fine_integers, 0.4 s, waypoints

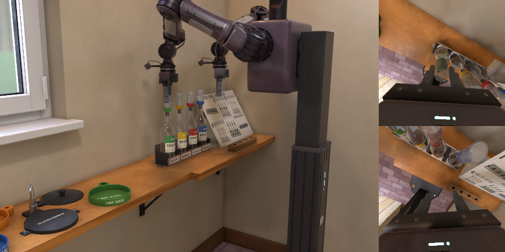R 366 -99 302, 1 0 -100, 53 -85 0, 54. L 480 159 292, 1 0 -100, 38 -93 0, 36. Base. Camera -502 1476 496, 54 -82 -19, -84 -55 0
36557,-9896,30195,30194,8662,80,5375,47962,15929,29159,30827,6017,186,3563,0,0,0

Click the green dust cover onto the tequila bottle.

36777,-9917,30106,30212,8585,-4,5375,48069,15975,29229,30849,5956,-100,2523,-30,-21,-2
